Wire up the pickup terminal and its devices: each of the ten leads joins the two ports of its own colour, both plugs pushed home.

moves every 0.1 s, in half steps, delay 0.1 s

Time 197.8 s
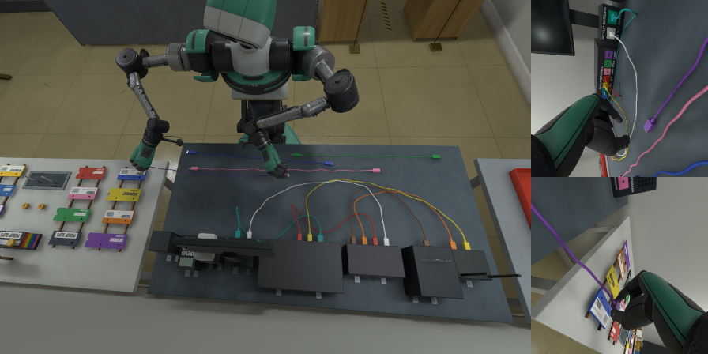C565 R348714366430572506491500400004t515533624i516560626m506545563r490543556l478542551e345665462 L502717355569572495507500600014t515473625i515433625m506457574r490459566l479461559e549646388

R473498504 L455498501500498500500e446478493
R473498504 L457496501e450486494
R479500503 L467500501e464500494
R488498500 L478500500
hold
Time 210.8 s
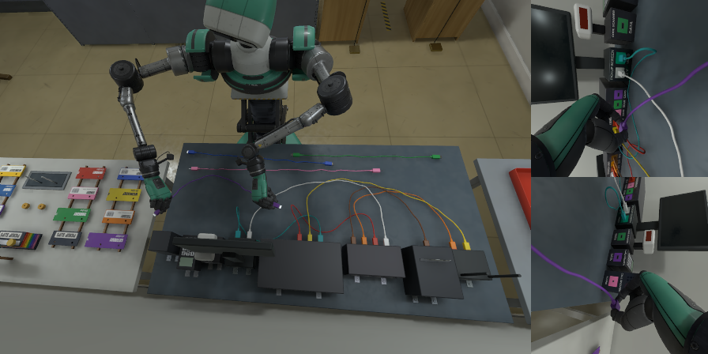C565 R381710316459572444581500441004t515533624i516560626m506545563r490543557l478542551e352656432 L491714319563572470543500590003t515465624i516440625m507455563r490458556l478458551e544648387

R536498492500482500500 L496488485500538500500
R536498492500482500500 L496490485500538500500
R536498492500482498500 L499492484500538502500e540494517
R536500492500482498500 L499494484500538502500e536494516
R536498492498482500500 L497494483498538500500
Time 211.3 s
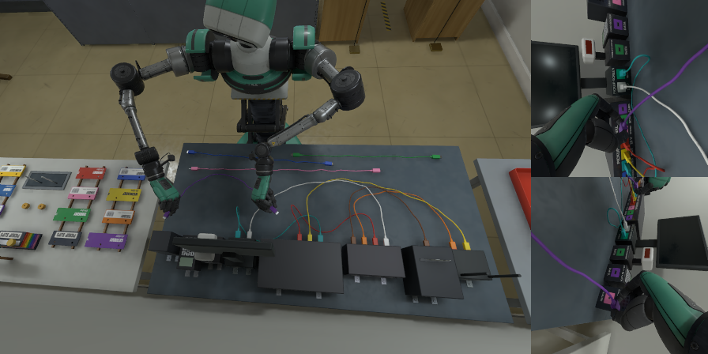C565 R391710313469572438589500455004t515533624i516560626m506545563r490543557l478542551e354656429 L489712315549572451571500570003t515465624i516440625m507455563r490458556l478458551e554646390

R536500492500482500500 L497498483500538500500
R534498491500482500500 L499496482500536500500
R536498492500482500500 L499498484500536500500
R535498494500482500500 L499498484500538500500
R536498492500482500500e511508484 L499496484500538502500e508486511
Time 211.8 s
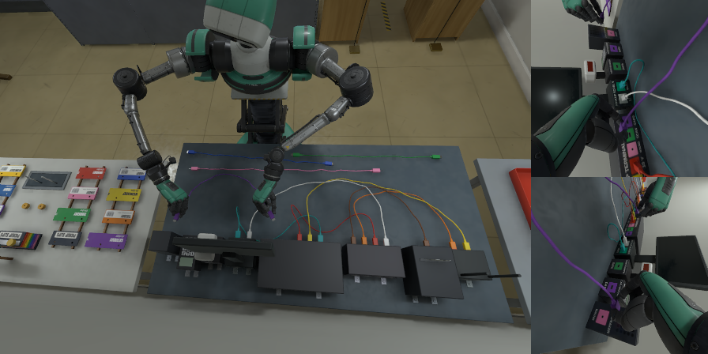C565 R400709311479572434595500470004t515533624i516560626m506545563r490543557l478542551e357658424 L488711310531572437590499543003t515465624i516440625m507455563r490458556l478458551e561646393

R536498492500482500500e513506480 L497496483500538502500t503483495r500499500e501480506
R532498491500482500500e513508482 L496498485502536500500e493480503
R528500492500486500500 L498498486500530500500e489480502
R523498494498488500500 L498496488500526500500e492492501
R523498496500488500500 L498496488500524500500
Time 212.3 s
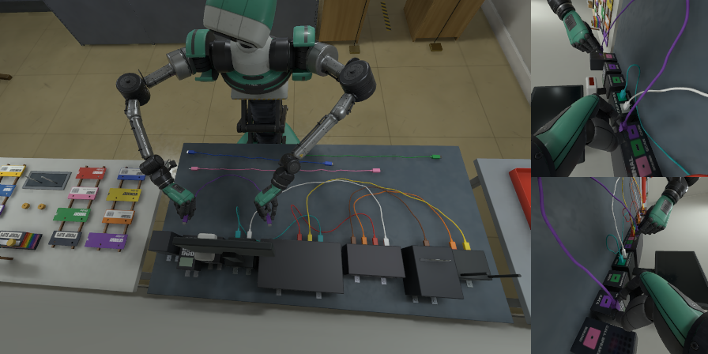C565 R409709308489572432599500484004t515533624i516560626m506545563r490543557l478542551e360660420 L486711305510572431599500514003t516465624i516439626m507455563r490457556l478458551e561642395

R523498496500488498500 L498496486500526500500
R523500496500488500500 L502498488500524500500
R517500495500492500500 L503500492500520500500
R511498498500496500500 L501498496498512500500
L500498498498506500500
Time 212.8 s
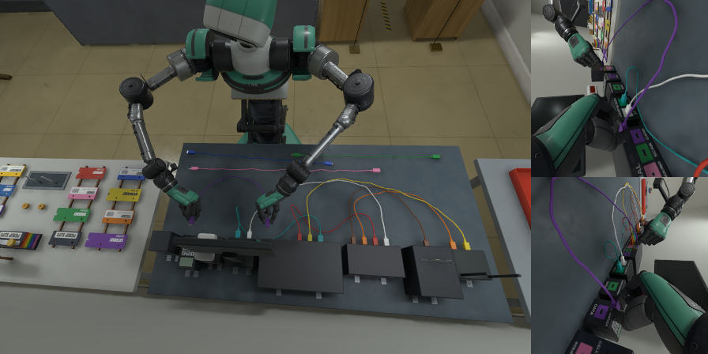C565 R414709307495572431600500493004t515533624i516560626m506545563r490543557l478542551e363662416 L486710302497572431600500495003t516465624i516439626m507455563r490457556l478458551e565653394

hold
hold
hold
R500506498 L500506500
R499516496500500498500 L499516496498500502500
R499530492503500496500t502506498 L499530492496500501500
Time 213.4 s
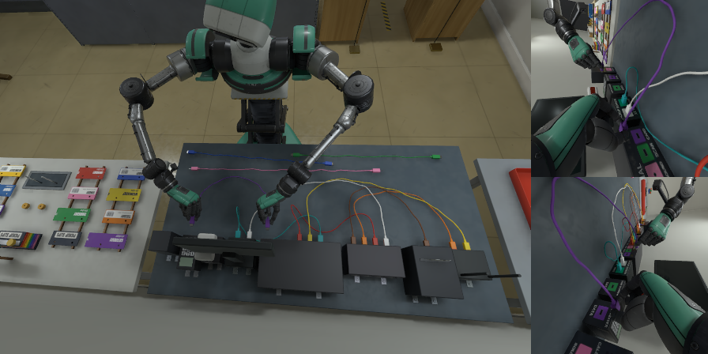C565 R415710307495572431600500493004t515533624i516560626m506545563r490543557l478542551e363663416 L486711302496572431600500494003t516465624i516439626m507455563r490457556l478458551e565655394

R500542488503500494500 L500542488494500501500
R498544486503500494500 L500546486494500501500
R498542486503500494500 L502542486493500503500
R498530486 L502528486
R500518488 L500518488
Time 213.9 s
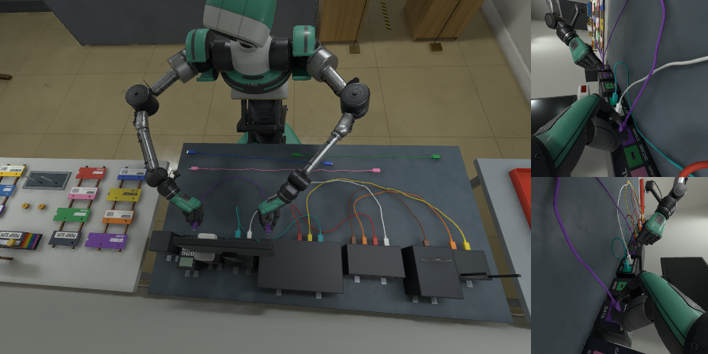C565 R414719303499574433600496493004t516533624i516560625m506545563r490543557l478542551e366669413 L485720299495569427600501494003t516465624i516439626m507455563r490457556l478458551e564663392

R500504490 L500506490
R499502494 L499502494
hold
hold
hold
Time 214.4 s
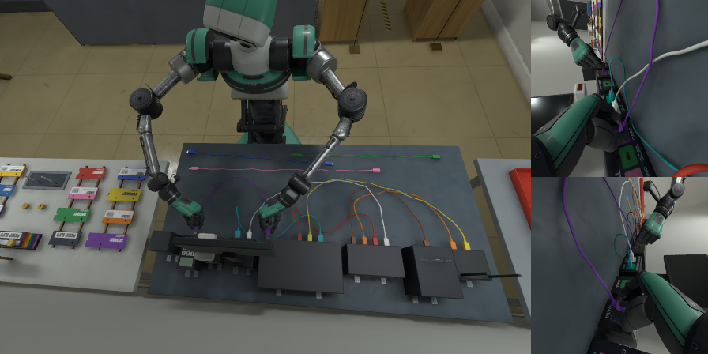C565 R414722301499574433600495493004t516533624i516560625m506545563r490543557l478542551e368671411 L485723297494568427600502493003t516465624i516439626m507455563r490457556l478458551e562666392

R500498500500498502500 L500498498
R500498498498496502500t500507499
R501498494498496502500 L501498496
R499500494 L501498494498500500500
R501498494500498500500 L501500492e496500497
R501498494e507496493 L499500494e495500495
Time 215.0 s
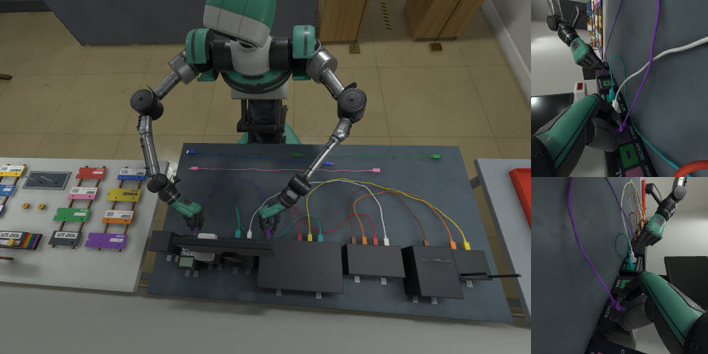C565 R414722300499573432600496495004t516533624i516560625m506545563r490543557l478542551e369672410 L485723295494568427600501493003t516465624i516439626m507455563r490457556l478458551e562667391

R499500492 L499498494e494502497
R499496492 L499496492e494502497
Rt499508497i501492497 Le494504497
Rt499510497i501490497
R499502496t500512496i502489496r500500499
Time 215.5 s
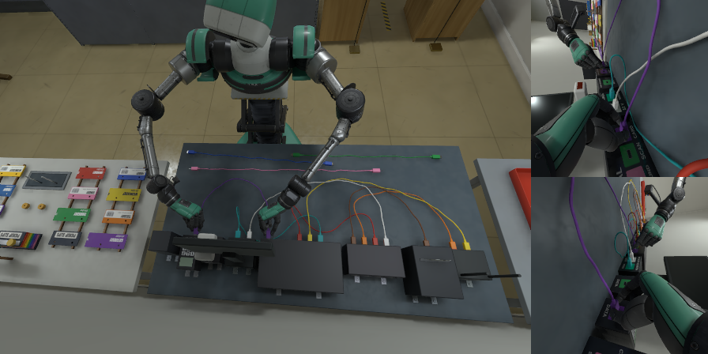C565 R414722299500573432600496496004t516533624i516559625m506545563r490543557l478542551e370672409 L485723295494568427600501493003t518465625i516439626m507455563r490457556l478458551e561667391

Rt500514496i502488496m500500499
Rt500515495i502486495 Lt499484494
Rt500517494i502484494
Rt501520493i503481493 Lt500480492i503520492
Rt502529487i505472486m500500501 L503502494500500498500t501471487i505529486
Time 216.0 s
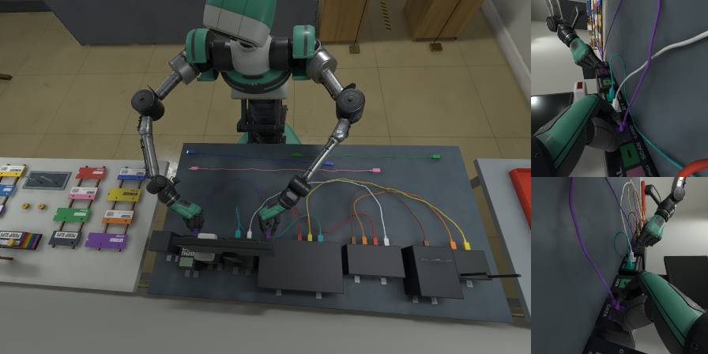C565 R414722299500573432600496496003t516533624i516558625m506545562r490543556l478541551e371672409 L485723294494568426600501493003t518465624i516439626m507455563r490457556l478458551e561667391

Rt503530487i506471486 L503502492501500496500t501470486i505531485
Rt503531486i506471485 L506502491499500494500t501470486
L506504489499500494500
L506502491499500496500
L506502491
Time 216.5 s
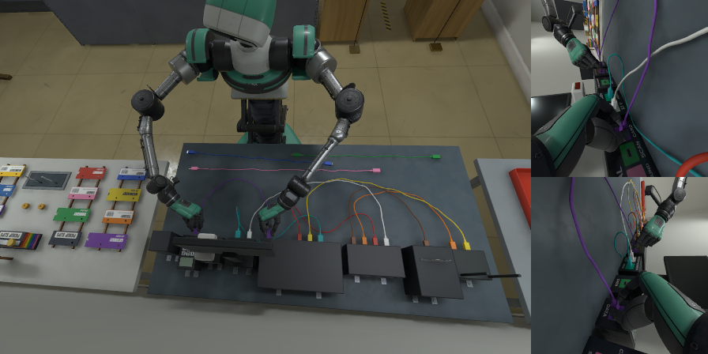C565 R414721299500573432600496496002t516534624i516558625m506545563r490543556l478541551e371672409 L486723294496568427600498493002t518464624i516439625m507455563r490457556l478458551e560666390

hold
hold
hold
R500502498t501526489i505474487m500500499 L505500495t500474489i505528487
R500502502t501523491i505477490 L502500498500498502500t499477490i504525489
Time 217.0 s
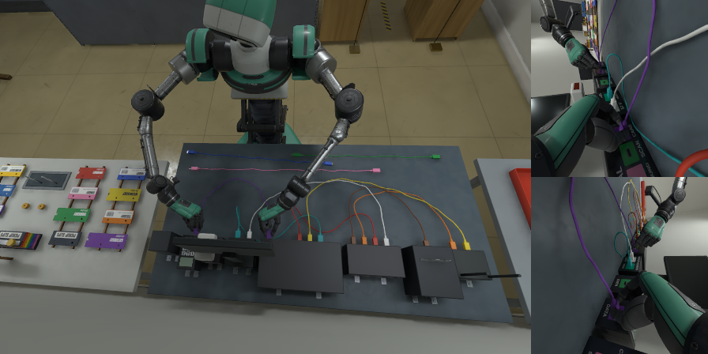C565 R414722299500573432600496496002t516534624i516558625m506545563r490543556l478541551e371672409 L486723294496568427600497492002t518464624i516439625m507455563r490457556l478458551e559666390

R499502506t501521492i504479491 L501498504499498504500t499479491i504524490
R500500510t501517494i503482493 L500498510499498506500t500480492i504522491
R500500510t501510497i502489496 L500498512499500506500t501481493i504521492
R501498508t500507498i501492497 L498498514t502482493i504520492
Rt500508498i501492498 L499496508i503519493
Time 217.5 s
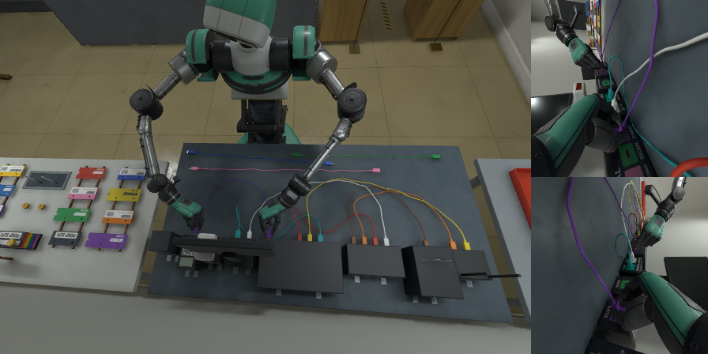C565 R414722300500573432600496496004t515533624i516559625m507545562r490543556l478541551e369671410 L486723296494567426600501493003t515465624i517440626m507455563r490457556l478458551e562666391

Lt502483494
Ri501492498 L500500500502500500500
Rt501508498m500500501
L500498500t503483494i502518493
hold
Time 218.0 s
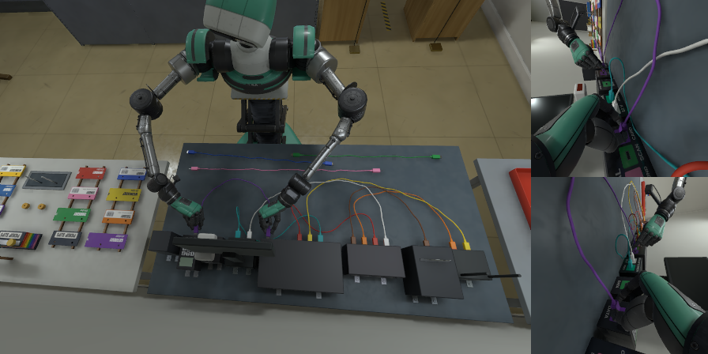C565 R414722301500573432600496496004t514533624i516559626m507545563r490543556l478541551e369671411 L485723296494568427600501493003t514465624i516440626m507455563r490457556l478458551e562666392

L500498500500500502500
R500500502498504498500 L502500500499496506500
R499500504494506497500 L504502501500492512500
R499500504495508495500 L502502500500492514500
R502500502495506495500 L500502500500494512500
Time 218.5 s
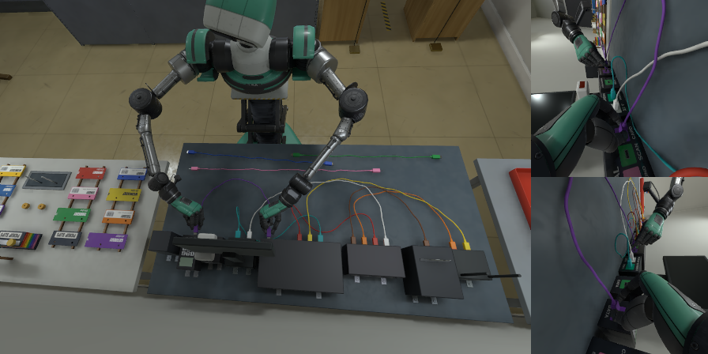C565 R414722301499572431600495493004t514533624i516559626m507545563r490543556l478541551e368671412 L486723296493567427600507496003t515465624i515440625m507455563r490457556l478458551e563667392

R500500498496504497500 L500500498501496508500
L500500498
R500498498
hold
R500498500 L500498500
hold
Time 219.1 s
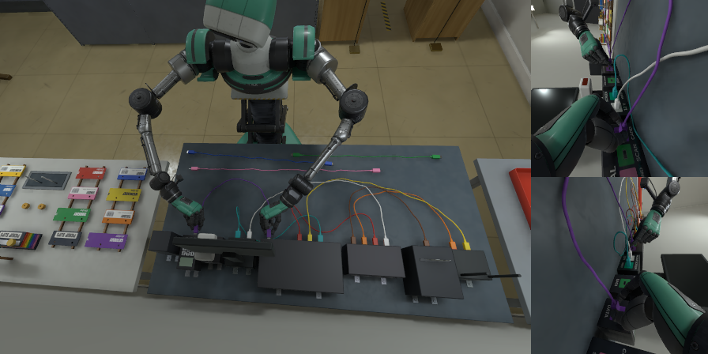C565 R414722301499571429599493491004t514533624i516559626m507545563r490543556l478541551e367672413 L486723296491567427599512499003t515465624i515440625m507455563r490457556l478458551e564669393

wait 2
L500498502501502496500
R498498498t502508498i501492497r500500501l500500501 L498498500499504492500
R499498496 L496498497499504492500
R499500496 L496500497501504496500
R501500496 L499500496500502498500
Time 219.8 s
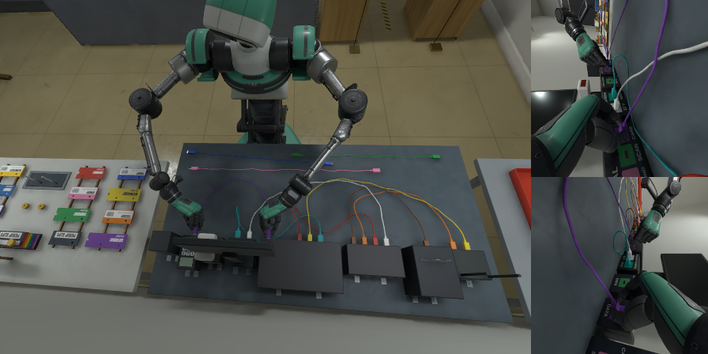C565 R414722300499571429599493491004t515532624i516559625m507545563r490543557l478541551e367672412 L485723296492567427600508497003t515465624i515440625m507455563r490457556l478458551e563669392

R501498494 L501500494
R501498494 L501498492e495496495
R499500494 L501500492
L501500492
hold
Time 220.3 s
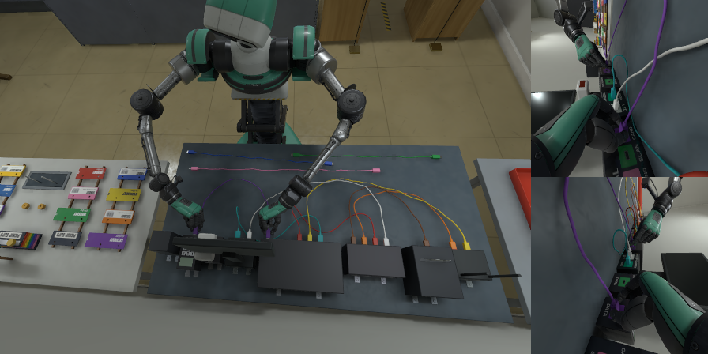C565 R414722299499571429599493491004t515532624i516559625m507545563r490543557l478542552e368673411 L485723295492568427600507496003t516465624i516440625m507455563r490457556l478458551e562669391

Rt500510497i501491497r500500499
Rt501512497i502490497l501500499
Rt501514496i502488496
Rt501515495i502486495
Rt501516495i503484494
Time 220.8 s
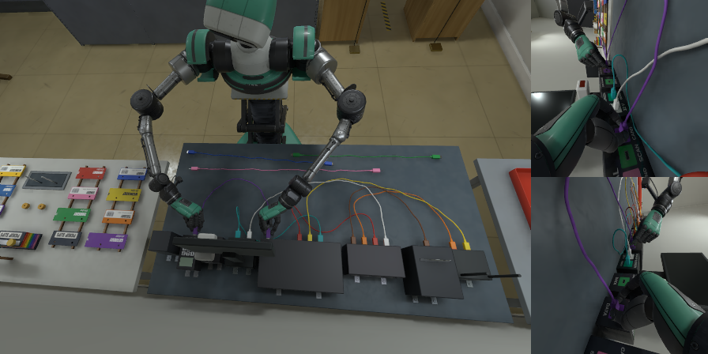C565 R414722299499571429599493491003t516533624i516559625m507545563r490543556l478541551e368673411 L485723295492568427600507496003t517465624i516440625m507455563r490457556l478458551e562669391

Rt501520493i503480492 Lt501479492i504520492
Rt503529487i506471486 L504502490498500498500t503470486i506529486
Rt503530486i506470485 L506502489499500496500t503469485i506530485
Rt503531486i506470485 L506502489499498494500
Rt502523491i505476490m500500499 L506500487499498494500t503469486
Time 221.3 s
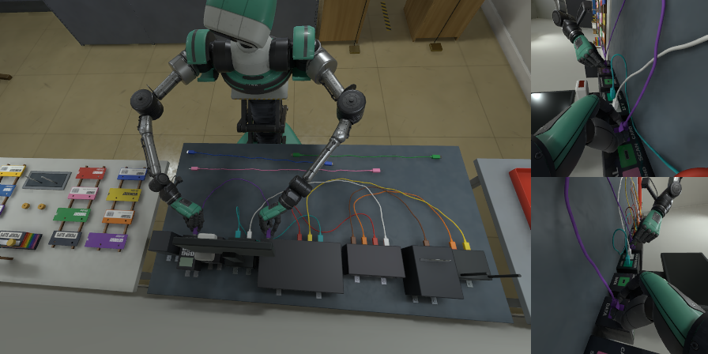C565 R414722299499570429599493491002t516534624i516559625m507545563r490543556l478541551e368673411 L485723295493568427600505495002t517465624i516440625m507455563r490457556l478458551e561669391

Rt501515495i503484494m500501499r499500499l500501499
Rt501513496i503485495l500501500 L506502487
hold
hold
hold
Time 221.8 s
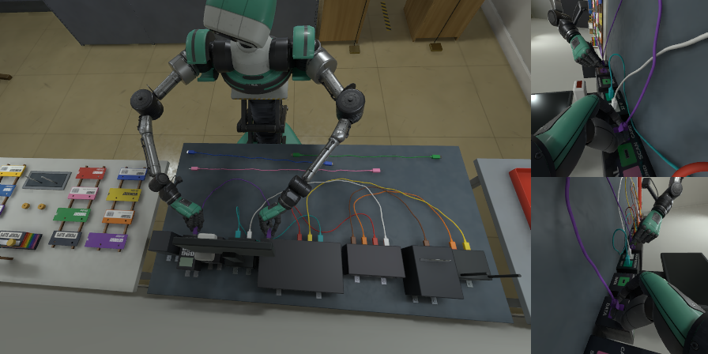C565 R414722299499570429599493491004t516533624i517559626m507546562r489543556l478542551e368673411 L486724295494568427600503495003t516465624i516441625m507455563r490457556l478458551e561668391

hold
R501502496
R501504494
R501506492t501516495
Rt501519493i502482492
Rt502522492i503479491
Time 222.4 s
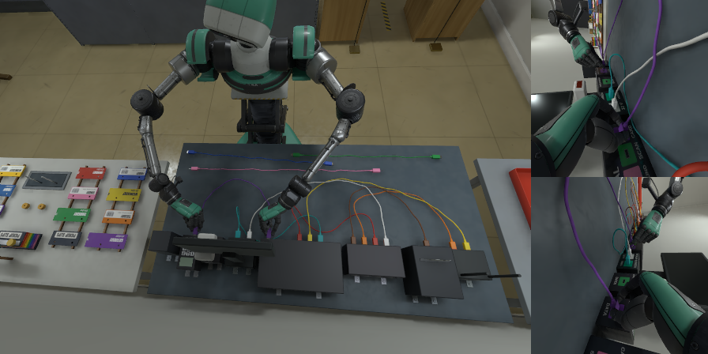C565 R414722299499570429599493491004t516533624i517559626m507546562r489543556l478542551e368673411 L486723295494568427600503495003t516465624i516441625m507455563r490457556l478458551e561668391

Rt502525490i504476489
Rt503529488i503473487
Rt504531486i500470484
Ri505470485
Ri506471485
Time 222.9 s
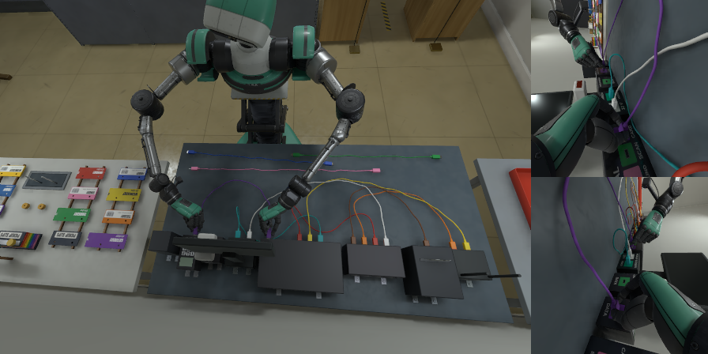C565 R414722299499570429599493491003t515534624i516558625m507546562r489543556l478542551e369673411 L486723295494568427600503495003t516465624i516441625m507455563r490457556l478458551e561668391

Rt504530486i506472486 Lt502469486i505528487
Rt503526489i504475488 L504500490t502473488i505525489
Rt503523491i504477490 L503500494500498502500t501475490i504522491
Rt503521492i504479491 L500500500499498504500t502478491i503520492
Rt502520493i502481492 L499500504499498506500t502479492i503519493
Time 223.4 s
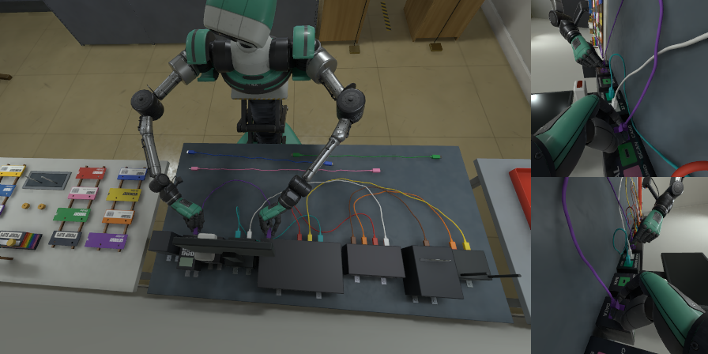C565 R414722299499571429599493491003t516534624i517558625m507546562r489543556l478542551e369673411 L486723295494568427600503495003t515465624i516441625m507455563r490457556l478458551e561667391

Rt502519493 L499498508t502480493i503519493
Ri502482493 L498500510501500504500t503481493i503519493
Rt501518494 L499500506
Ri502483494 Lt503482493i503518493
Lt503482494
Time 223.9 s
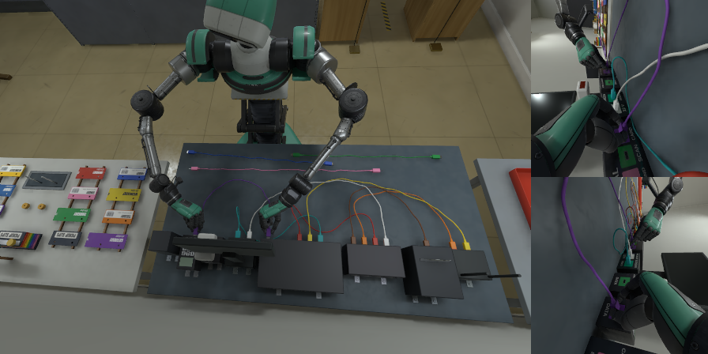C565 R414722299499571429599493491003t516534624i516559625m507546562r489543556l478542551e369673411 L486723297492568427600507496003t515465624i516440625m507455563r490457556l478458551e563668392

hold
Rt501517494
L500500500t502482494i503517494
hold
L500500498502500498500
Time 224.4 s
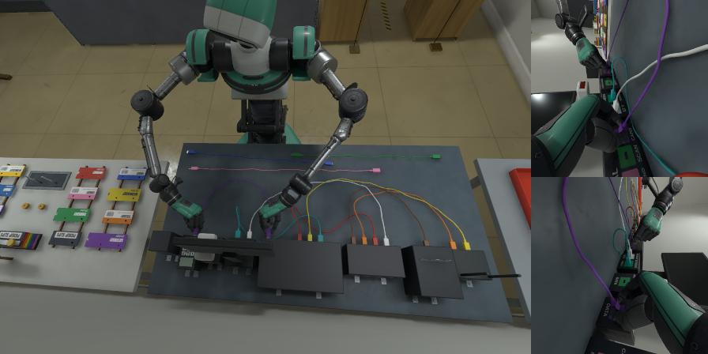C565 R414722299499571429599493491003t517534624i516559626m507546562r489543556l478542551e369673411 L485723297492568427600507496003t515465624i516440625m507455563r490457556l478458551e563668392

L501500496509500497500
L501500496509500497500
L501500496
L501500496
Rt500516494
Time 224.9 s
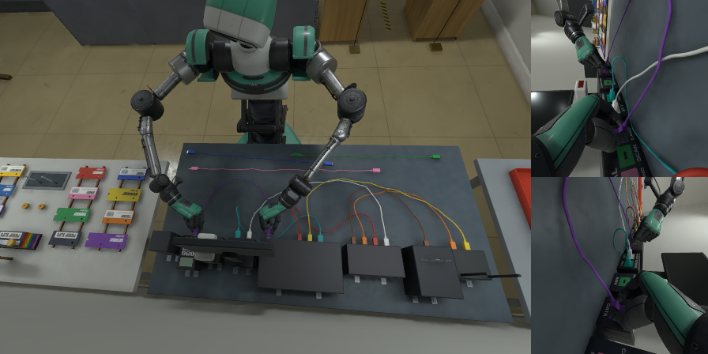C565 R414722299499571429599493491003t517534624i516559626m507546562r489543556l478542551e369673411 L486723296493571430600505496003t515465624i516440625m507455563r490457556l478458551e562667391

hold
hold
hold
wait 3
L500502498t504483494
hold
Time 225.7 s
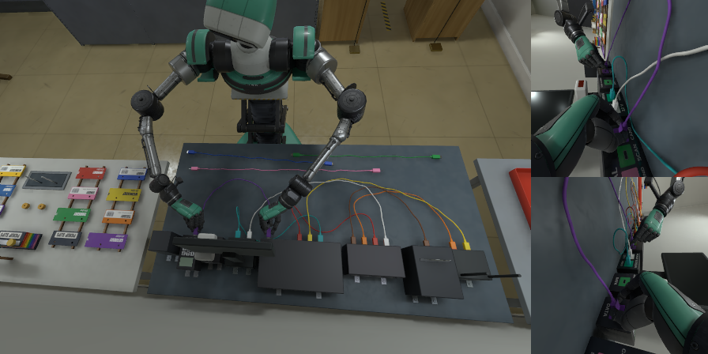C565 R414722299499571429599493491003t516534624i516559626m507546562r489543556l478542551e369673411 L486723296493571430600505496003t515465624i516440625m507455563r490457556l478458551e562668391

L501500496
Rt499516495 L499500494
L499500494
L499500494
L499500494
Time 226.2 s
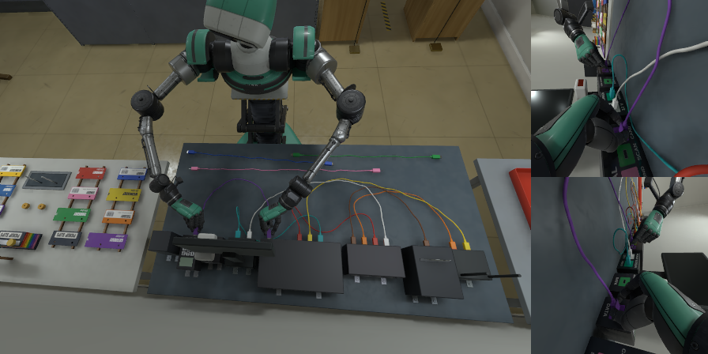C565 R414722299499571429599493491004t516533624i516559626m507546562r489543556l478542551e369673411 L486723295493571430600505496003t517465624i516440625m507455563r490457556l478458551e561668391

L499500492t501483494
L501500492500498500500
hold
hold
L503500496t499483494
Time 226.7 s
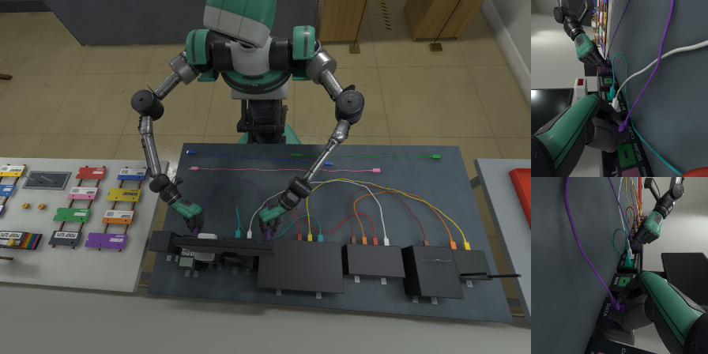C565 R414722299499571429599493491004t515533624i516559626m507546562r489543556l478542551e369673411 L485723294494571430600505496003t518465624i516440625m507455563r490457556l478458551e560669391

L502500500
L503500505
L503502509
L501502508
L499500506
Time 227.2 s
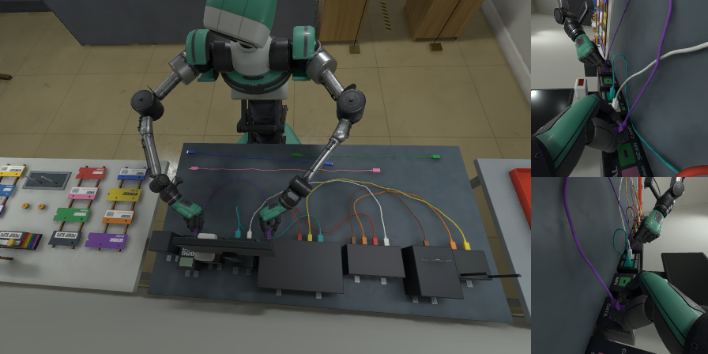C565 R414722299499571429599493491004t515533624i516558626m507546562r489543556l478542551e369673411 L486723295494571430600505497003t516465624i516439626m507455563r490457556l478458551e561668391

hold
hold
L500500500
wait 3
L501500496500504498500
L499500496499508496500
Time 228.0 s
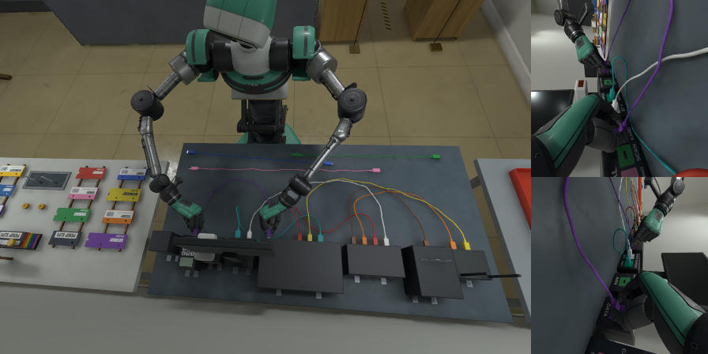C565 R414722299499571429599493491004t515533624i516558626m507546562r489543556l478542551e369673411 L486723296494571430600505497003t516465624i516439626m507455563r490457556l478458551e562667391

L499500494499506496500
L499500492499504496500
L499500492500502498500
L499500494
L499500492
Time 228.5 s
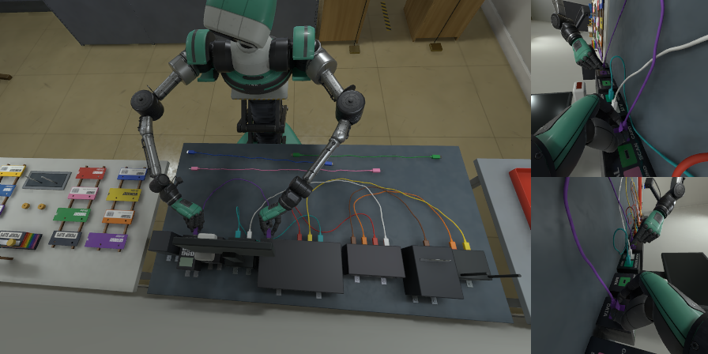C565 R414722299499571429599493491004t515533624i516558626m507546562r489543556l478542551e369673411 L486723295493571430600502492003t516465624i516439626m507455563r490457556l478458551e561669391

L499500492
hold
hold
hold
R497502491500502502500t501525490i505475488m500499501r500500501l500499501 L504502490498500498500t500475490i504526489e492494497
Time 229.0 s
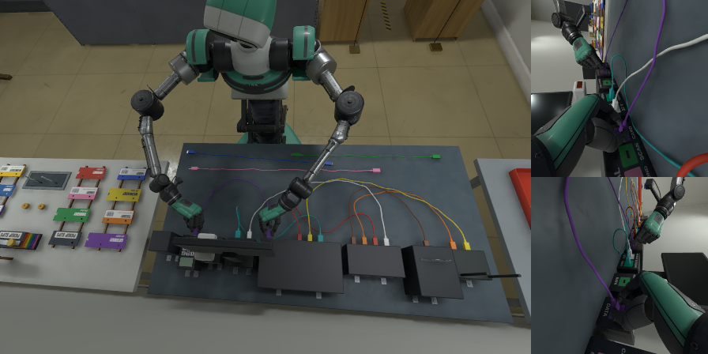C565 R414722299499571429599493491004t515533624i516558626m507546562r489543556l478542551e369673411 L485723294493571430600503492003t517465624i516439626m507455563r490457556l478458551e560669390

R496502489501502506500t502531487i506470485 L504504487501500496500t501470486i506531484
R494500485505500507500t502532486i506469484 L505502483503500494500t501469486i505532484
R493502481509500506500r500500499l501500500 L505504481507500493500
R493500479514502502500 L504500478513498494500t502469486
R495498481516502501500 L503496480515498496500
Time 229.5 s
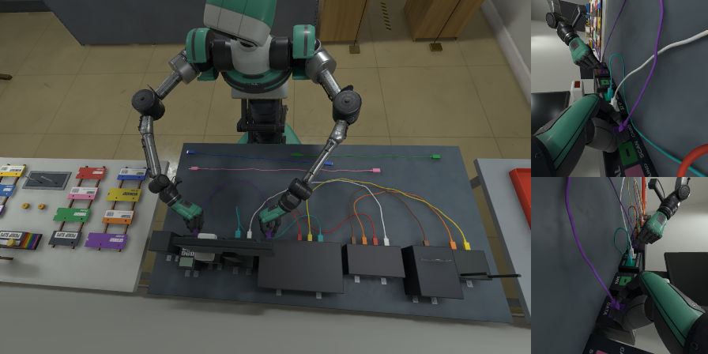C565 R414722298496573432600497491002t515534624i517558625m507545563r489543557l478541551e371672409 L486723294495573432600499491002t516465624i517440625m507455563r490457556l478458551e557668389

R495504483502500500500 L503502482502498500500
R494512485484500501500 L505510485484498501500
R494516487477502502500t503531486 L505514485478498500500
R494514485481502503500 L505512483482498501500
R495508483494502501500e500500500 L505508483494498499500
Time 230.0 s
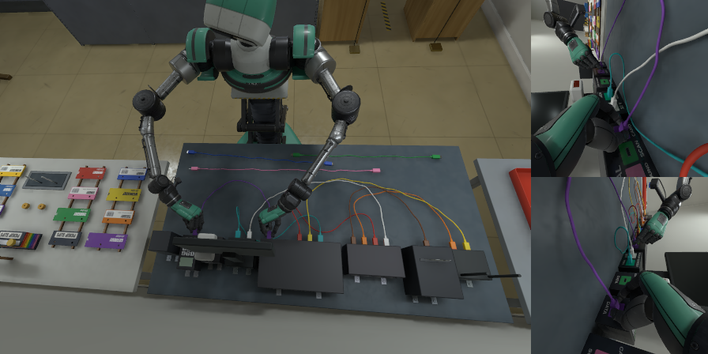C565 R414722298496571430600497491002t516534624i517558625m507545563r490543556l478541551e371673409 L486723293495571430600498492002t517465624i517440625m507455563r490457556l478458551e557669389

R493502483504502499500e508492491 L505504483504500499500
L505502485
hold
hold
hold
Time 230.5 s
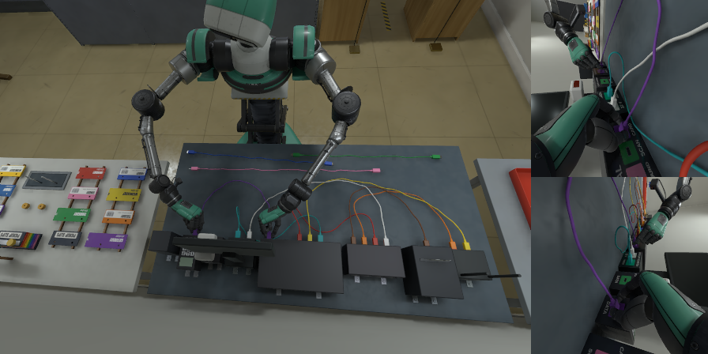C565 R414722297496571430600497491002t517534624i517558625m507545563r490543556l478541551e371672409 L486723292495571430600498491002t516465624i517440625m507455563r490457556l478458551e557669389

R495500481510502502500
R493496479518502501500
hold
R494504485502502500500
R494506487490502500500
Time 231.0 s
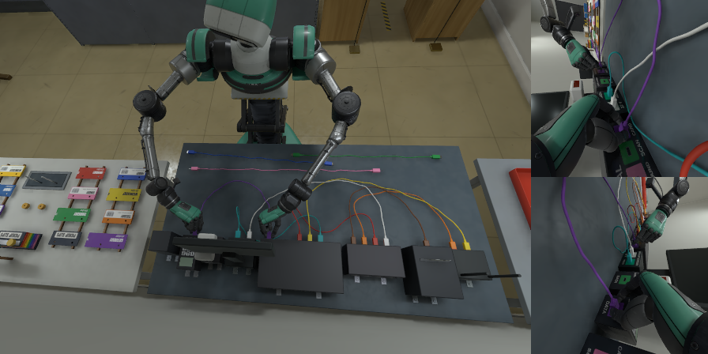C565 R414721297496576436600498491002t517534624i517558625m507545563r490543556l478541551e374670406 L486723292495571430600498491002t516464624i517440625m507455563r490457556l478458551e557669389

R494510487482502501500
R494510487480500501500
R494510487486500500500
R494506487498502500500
R494502487506502501500
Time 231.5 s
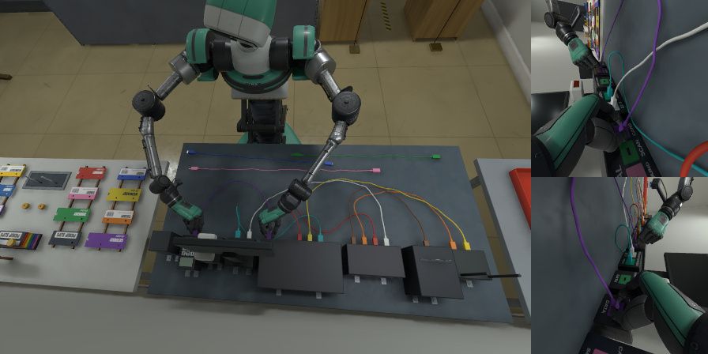C565 R414722296496569427600497492002t517534624i517558625m507545563r490543556l478541551e371673409 L486723292495571430600498491002t516465624i517440625m507455563r490457556l478458551e557669389

hold
hold
hold
R494504485
R495504483 L505506485
R493504481
